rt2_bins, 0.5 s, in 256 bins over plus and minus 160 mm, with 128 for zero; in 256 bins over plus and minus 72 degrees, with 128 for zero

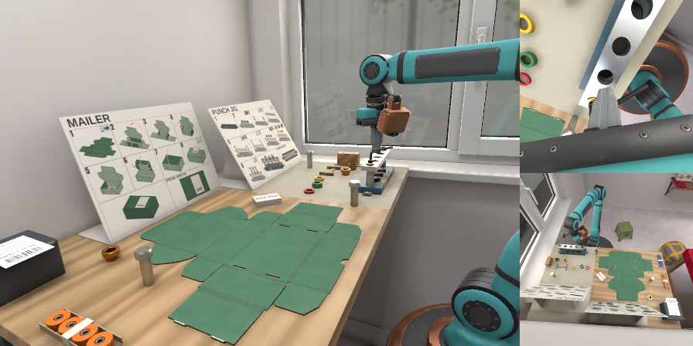R 361 -103 123, 0 1 -100, -80 -59 -1, 0. Camera 228 881 331, 46 -85 -27, -89 -46 -7

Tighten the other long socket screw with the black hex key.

0 130 181 128 128 128 138 254
